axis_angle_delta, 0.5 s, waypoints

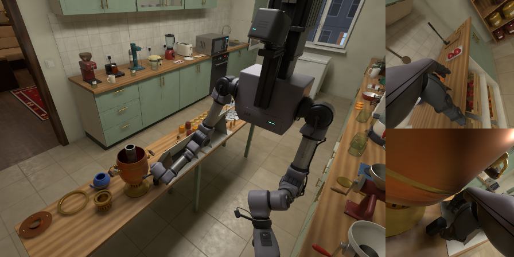R 335 -503 89, -17 -10 -98, -51 -84 17, 48, tips 15 15 125, 23 78 125, 5 78 126, -11 40 66, -27 37 59. L 528 273 334, 4 25 -97, -83 -53 -17, 96, tips 15 12 123, 26 -105 124, 5 -106 125, -16 -106 122, -40 -102 103. Base. Camera 951 281 1117, -65 -51 -55, -64 77 4

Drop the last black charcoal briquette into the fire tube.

right position: -0.1 -0.1 -3.5; rotation: 0.04 0.18 0.98 0.5; gripper: 4.8; thumb: 0.0 0.1 0.0; index: 0.0 0.0 0.0; middle: 0.0 -0.1 0.0; ring: 0.0 0.1 -0.1; little: 0.0 0.0 -0.1
left position: 0.0 0.0 0.0; rotation: -0.90 -0.22 -0.38 0.2
base: 0.0 0.0 0.0
